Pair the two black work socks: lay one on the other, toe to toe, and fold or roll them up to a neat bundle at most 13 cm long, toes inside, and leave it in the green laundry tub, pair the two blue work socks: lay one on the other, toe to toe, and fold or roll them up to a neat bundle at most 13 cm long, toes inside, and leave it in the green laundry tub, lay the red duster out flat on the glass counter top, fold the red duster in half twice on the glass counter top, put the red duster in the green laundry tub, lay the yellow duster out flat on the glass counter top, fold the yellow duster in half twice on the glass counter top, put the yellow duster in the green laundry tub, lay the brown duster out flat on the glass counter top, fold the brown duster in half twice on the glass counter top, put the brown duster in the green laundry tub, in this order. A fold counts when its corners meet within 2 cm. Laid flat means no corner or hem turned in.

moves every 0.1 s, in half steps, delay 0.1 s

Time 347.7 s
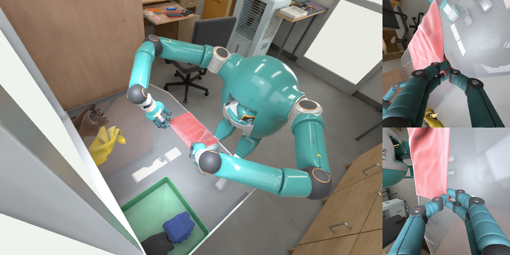C551 R490668389546586520435548441000t500497646i512508648m488502646e469610452 L522669350491579561510562422000t500503645i512498647m488500647e602615300

R467516479 L472514472497486494500
R470514482 L474512475497488494500
R470512482500500503500 L476510476497488494500
R472512483501500504500 L476510476497486494500
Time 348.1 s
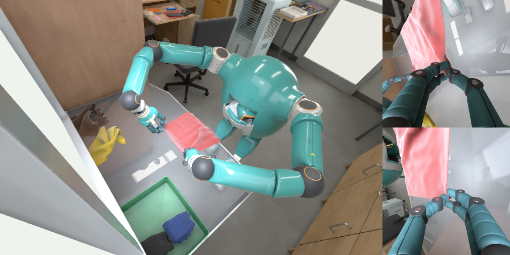C551 R483671384545587520435548441000t500497646i512507648m488502646e470612445 L516671345488580559521560423000t500503645i512498647m488500647e598617301

R472512483 L477510475496486496500
R472510483 L477510475496488496500
R472510483500498503500 L476510476496488493500
R472512483501498504500 L477510475496488493500
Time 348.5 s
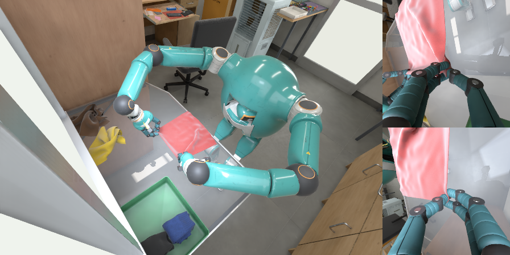C551 R478673379544587521434547441000t500497646i512507648m488502646e471615438 L510674340485581557532558425000t500503645i512498647m488499647e593618303

R472512483 L479510476497488494500
R473512485501500504500 L479510476497486494500
R474512486 L479510476497488494500
R480508492 L486506483497492497500
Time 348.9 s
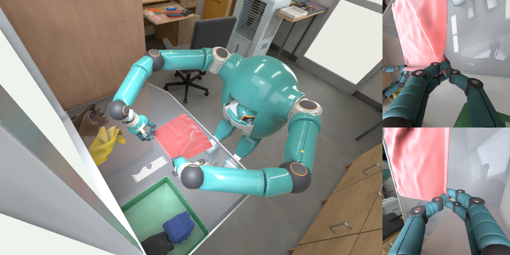C551 R473675375542588522433546441000t500497646i512507648m488502646e472616433 L506675337483582555540556428000t500503645i512498647m488499647e590618305

hold
hold
hold
L501490496489504500500
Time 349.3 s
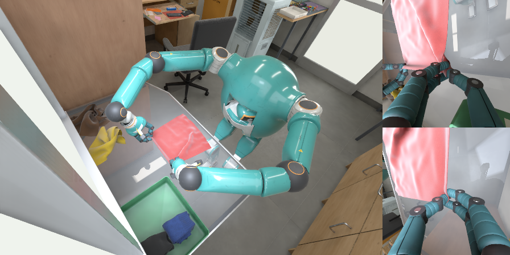C551 R472675374542588522433546441000t500497646i512507648m488502646e473617431 L504676335483582554542556428000t500503645i512498647m488499647e589619306

L500478500479508501500
R497500503 L500472503473510501500
L500474503473512501500
L500474503473512501500
